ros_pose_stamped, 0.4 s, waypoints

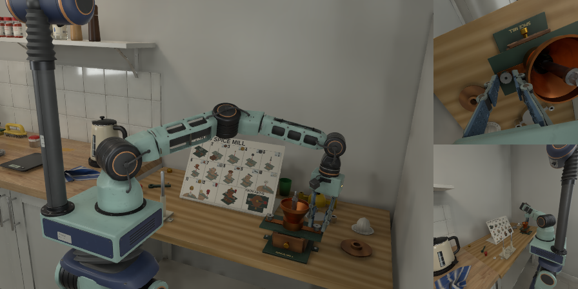R 397 -527 105, 1 7 -100, 10 99 7, 32. Base. Camera -745 -656 706, 87 39 -29, 42 -91 3
pose: {position: {x: 0.3971, y: -0.5274, z: 0.1049}, orientation: {x: 0.050, y: 0.998, z: 0.037, w: 0.001}}
gripper: {position: 0.0321}
base: {forward: 0.0000, left: 0.0000, turn_left: 0.000}

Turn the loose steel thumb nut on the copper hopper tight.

pose: {position: {x: 0.3962, y: -0.5261, z: 0.1082}, orientation: {x: -0.282, y: 0.958, z: 0.051, w: 0.016}}
gripper: {position: 0.0328}
base: {forward: 0.0002, left: 0.0000, turn_left: 0.001}
